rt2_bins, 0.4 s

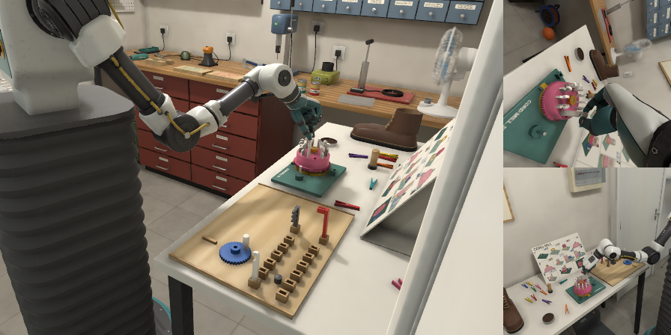R 602 -326 150, 14 -47 -87, 96 29 -1, 1, tips 16 36 124, 16 59 125, 7 45 63, -10 43 56, -22 42 50. Base. Camera -237 -943 535, 62 64 -45, 74 -67 5

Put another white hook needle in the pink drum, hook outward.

0 128 128 117 128 128 128 255 127 128 128 128 128 128 128 128 128 128 128 128 128 128 128 128 128 128
